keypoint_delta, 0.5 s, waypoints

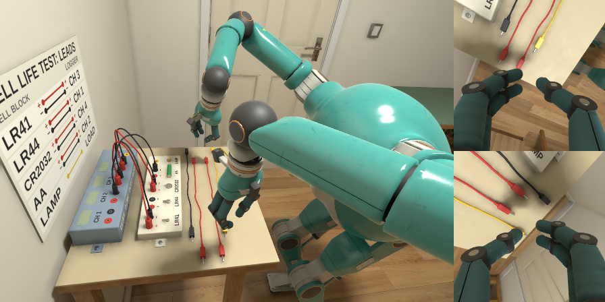R -44 426 732, -14 93 35, -78 -32 54, 17, tips 0 -18 145, 12 17 146, -12 16 146. L 48 400 365, -3 99 14, 82 -6 57, 17, tips 0 18 146, 12 -17 147, -12 -17 146. Base. Camera 526, 5 55 83, 100 -8 0

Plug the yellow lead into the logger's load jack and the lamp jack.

R540558485506439608494438577t500500500i500501500 L500500500t500500500i500500500m500500500 B500500500
